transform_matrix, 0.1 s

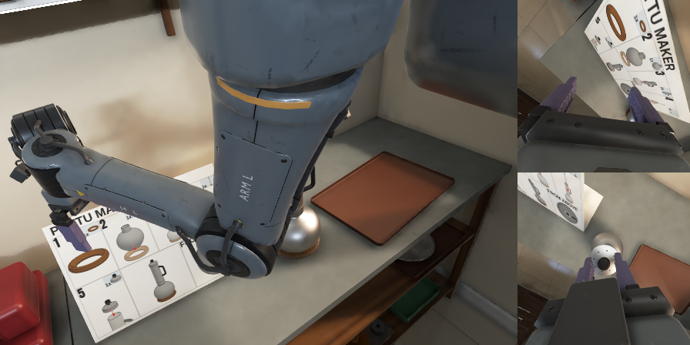R 466 34 330, 23 24 -94, 71 -70 -1, 40. L 448 470 321, 4 0 -100, 76 -65 3, 94. Base. Camera -102 341 712, 76 -30 -57, -44 -89 -12
right matrix: 0.662 0.712 0.234 0.466 0.669 -0.702 0.245 0.034 0.338 -0.006 -0.941 0.330; gripper: 0.040
left matrix: 0.650 0.759 0.043 0.448 0.759 -0.651 0.004 0.470 0.031 0.030 -0.999 0.321; gripper: 0.094
base: 0.000 0.000 0.000

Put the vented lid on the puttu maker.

right matrix: 0.662 0.712 0.234 0.466 0.669 -0.702 0.245 0.034 0.339 -0.005 -0.941 0.331
left matrix: 0.650 0.759 0.043 0.448 0.759 -0.651 0.004 0.470 0.031 0.030 -0.999 0.322
